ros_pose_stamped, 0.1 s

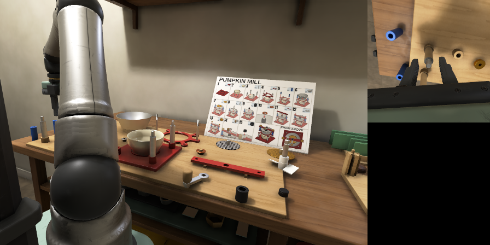R 353 469 917, 0 0 -100, 27 -96 0, 38. Base. Camera -199 -274 1117, 89 37 -26, 39 -92 5
pose: {position: {x: 0.3533, y: 0.4691, z: 0.9168}, orientation: {x: 0.991, y: 0.134, z: -0.001, w: 0.001}}
gripper: {position: 0.0379}
base: {forward: 0.0000, left: 0.0000, turn_left: 0.000}

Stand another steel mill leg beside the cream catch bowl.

pose: {position: {x: 0.3533, y: 0.4691, z: 0.8988}, orientation: {x: 0.991, y: 0.134, z: -0.001, w: 0.001}}
base: {forward: 0.0000, left: 0.0001, turn_left: 0.000}
